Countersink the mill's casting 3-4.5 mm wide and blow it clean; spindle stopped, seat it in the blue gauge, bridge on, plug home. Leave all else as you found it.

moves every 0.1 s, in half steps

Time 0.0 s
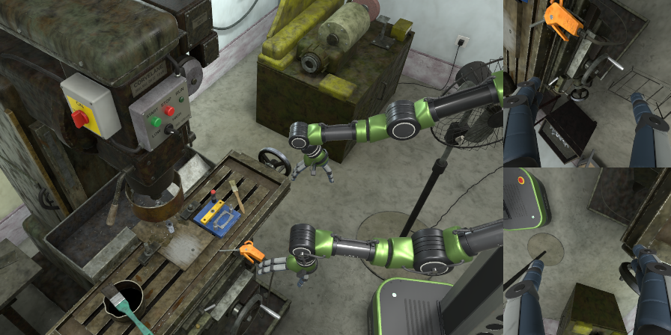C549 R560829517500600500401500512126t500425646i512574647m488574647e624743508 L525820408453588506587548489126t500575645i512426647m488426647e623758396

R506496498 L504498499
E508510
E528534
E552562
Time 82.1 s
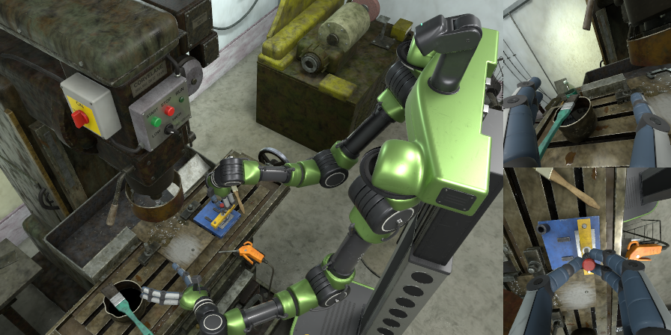C549 R475812470506600497582493443007t500487645i512512646m488509646e566777484 L435800395412500547543544579126t500575645i512426647m488426647e557790388

R504504501
R504510501
R504514501
R502512502
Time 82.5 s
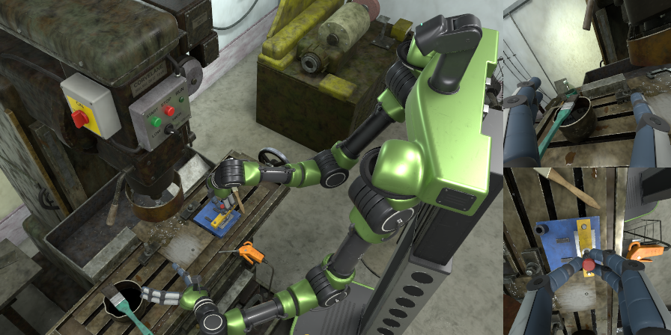C549 R475814470507600497582493443007t500487645i512512646m488509646e567777485 L435800395412500547543544579126t500575645i512426647m488426647e557790388

R502510502
R502510502
R502510502
R502512502
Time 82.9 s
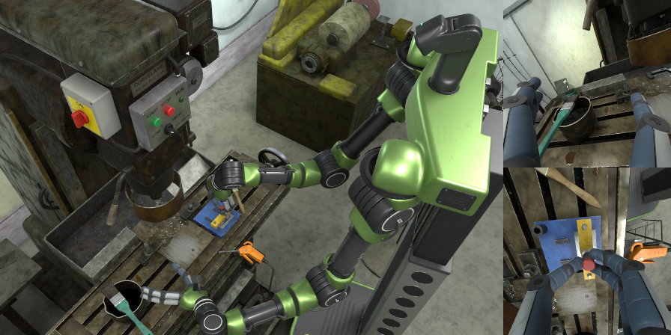C549 R475816470506600497582493443007t500487645i512512646m488509646e567778485 L435800395412500547543544579126t500575645i512426647m488426647e557790388

R504514501
R504514501
R502512502
R502510502
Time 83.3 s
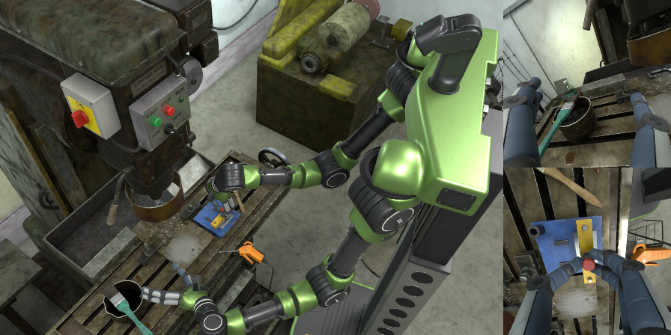C549 R475818470507600497582493443007t500487645i512512646m488509646e568778485 L435800395412500547543544579126t500575645i512426647m488426647e557790388

hold
Rt500512495i500487495
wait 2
Rt500506498i500493498m500495498
Rt500501500i500501500m500499500
Rt500498500i500502500m500502500
R502500502t500497500i500503500m500503500
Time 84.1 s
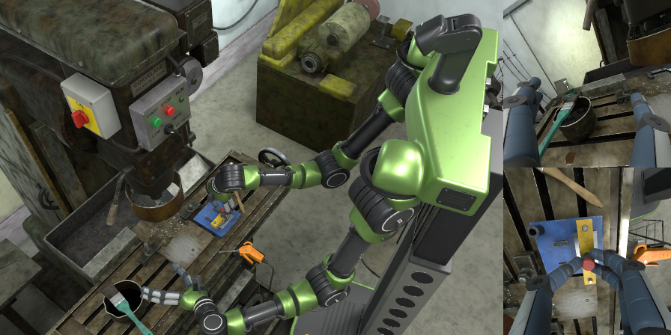C549 R475819470506600497582493443010t500485645i512513647m488510647e568778485 L435800395412500547543544579126t500575645i512426647m488426647e557790388

Rt500496500i500504500m500504500
Rt500492500i500508500m500511500
Rt500490501i500511500m500516500
Rt500492500m500512500
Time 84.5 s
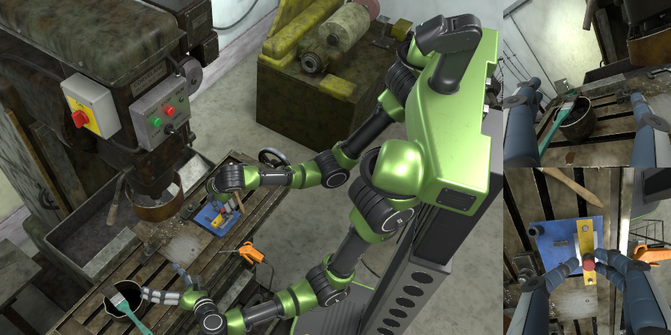C549 R475819470506600497582493443021t500480645i512518647m488516647e568778485 L435800395412500547543544579126t500575645i512426647m488426647e557790388

hold
Ri500502500m500502500
R504494501
R504484501
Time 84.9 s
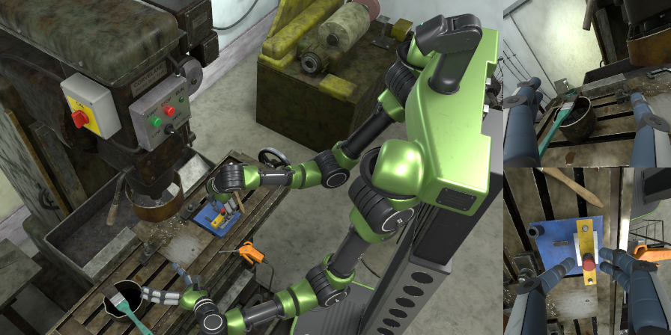C549 R475819470506600497582493443035t500474645i512525647m488526647e568778485 L435800395412500547543544579126t500575645i512426647m488426647e557790388

R506466501
R509442504500500502500
R522424515501500506500
R541414534501500506500
